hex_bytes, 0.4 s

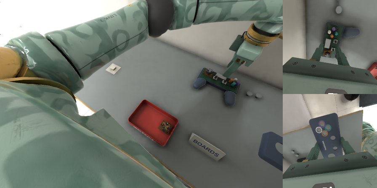R 343 291 3, -1 100 0, -61 -1 -79, 65. L 322 325 306, 1 100 1, -59 1 -81, 43. Base. Head 42 58. Camera 396, 0 85 53, 100 0 0

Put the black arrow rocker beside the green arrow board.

80080080080080080080A5E78018A87E67FB801B57800800800800800
